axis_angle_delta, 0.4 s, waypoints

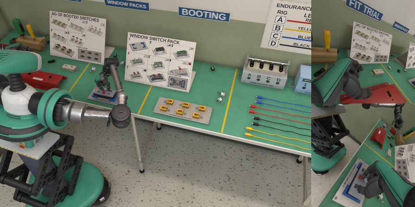R 417 -257 79, 0 -17 -99, -3 98 -17, 13, tips 15 28 125, 15 67 126, 6 44 74, -10 41 66, -22 39 59. L 481 321 142, 0 -83 -56, -100 -1 0, 41, tips 15 -8 124, 15 -85 126, 6 -43 74, -10 -40 66, -21 -39 60. Base. Camera -605 -1040 1338, 60 28 -75, 36 -93 -6

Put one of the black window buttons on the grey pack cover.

right position: 0.0 0.1 2.1; rotation: -0.77 -0.56 0.31 0.1; gripper: 1.2; thumb: 0.0 0.0 0.0; index: 0.0 -0.1 0.0; middle: 0.0 0.0 -0.1; ring: 0.0 0.0 0.0; little: 0.0 0.0 0.0
left position: -0.1 0.1 0.0; gripper: 4.1; thumb: 0.0 0.0 0.0; index: -0.1 0.0 0.0; middle: 0.0 0.0 0.0; ring: 0.0 0.0 0.0; little: 0.0 0.0 0.0
base: 0.0 0.0 0.0
